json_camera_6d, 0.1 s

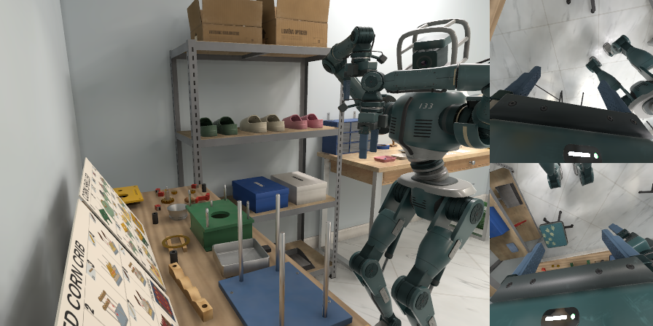R 408 -235 1127, 2 98 22, 42 19 -89, 110. L 382 -36 969, 1 97 23, 58 -19 79, 110. Base. Camera 455, -2 -98 -22
{"right": {"position": [0.408, -0.235, 1.127], "rotation": [0.907, -0.107, 0.406, 0.420, 0.193, -0.887], "gripper": 0.110}, "left": {"position": [0.382, -0.036, 0.969], "rotation": [-0.816, -0.121, 0.566, 0.578, -0.191, 0.793], "gripper": 0.110}, "base": [0.000, 0.000, 0.000]}

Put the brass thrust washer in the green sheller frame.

{"right": {"position": [0.407, -0.235, 1.128], "rotation": [0.907, -0.108, 0.406, 0.420, 0.191, -0.887], "gripper": 0.110}, "left": {"position": [0.381, -0.036, 0.970], "rotation": [-0.816, -0.119, 0.566, 0.579, -0.191, 0.793], "gripper": 0.110}, "base": [0.007, 0.001, 0.000]}
